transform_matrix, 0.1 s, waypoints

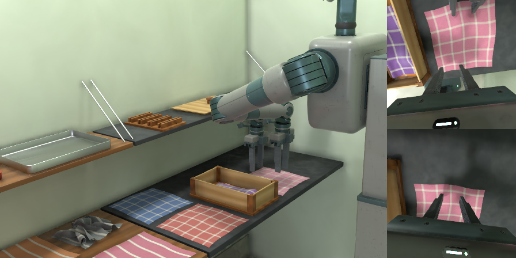R 563 -267 42, 1 0 -100, -5 -100 0, 52. L 392 -201 97, 0 1 -100, -2 -100 -1, 50. Base. Camera -551 1476 816, 63 -73 -27, -77 -64 -4
right matrix: 0.999 -0.051 0.008 0.563 -0.051 -0.999 0.002 -0.267 0.008 -0.002 -1.000 0.042; gripper: 0.052
left matrix: 1.000 -0.023 0.003 0.392 -0.023 -1.000 0.010 -0.201 0.003 -0.010 -1.000 0.097; gripper: 0.050
base: 0.000 0.000 0.000

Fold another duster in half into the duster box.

right matrix: 0.998 -0.060 0.023 0.565 -0.060 -0.998 0.002 -0.267 0.023 -0.004 -1.000 0.035
left matrix: 1.000 -0.020 0.016 0.392 -0.021 -1.000 0.003 -0.235 0.016 -0.003 -1.000 0.073
